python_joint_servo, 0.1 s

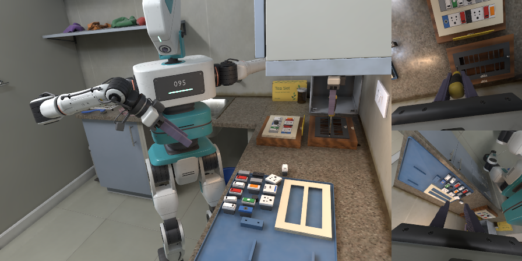R joints 97 52 -82 110 121 -65 -33, 421 -59 284, 0 67 -75, -100 0 0, 46. L joints 92 112 -83 88 89 -99 25, 219 672 174, 1 -1 -100, -75 66 -1, 29. Torso joints 382. Base. Camera 1238 -210 666, -90 21 -39, 27 96 -11
right.servo_j([1.695, 0.909, -1.430, 1.922, 2.112, -1.141, -0.583])
right.gripper.move(0.046)
left.servo_j([1.607, 1.950, -1.445, 1.538, 1.562, -1.723, 0.437])
left.gripper.move(0.029)
torso.move(0.382)
base.move(0.000, 0.000, 0.000)

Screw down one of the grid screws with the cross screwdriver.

right.servo_j([1.693, 0.909, -1.431, 1.923, 2.110, -1.140, -0.584])
left.servo_j([1.634, 1.950, -1.463, 1.535, 1.557, -1.729, -0.073])
left.gripper.move(0.000)
torso.move(0.383)
